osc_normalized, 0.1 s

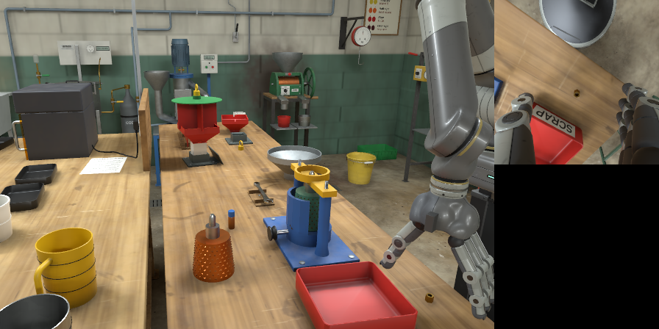R 414 181 53, 0 0 -100, -37 93 0, 152, tips 0 -92 176, 30 90 178, 0 90 178, -30 92 178. Camera 982 648 486, -35 -89 -30, -93 37 0

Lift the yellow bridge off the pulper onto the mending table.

[0.000, 0.000, 0.028, 0.000, 0.000, 0.000, -0.86, 0.000, 0.042, 0.002, 0.000, -0.039, 0.000, 0.000, -0.040, 0.001, 0.000, -0.039, 0.000]
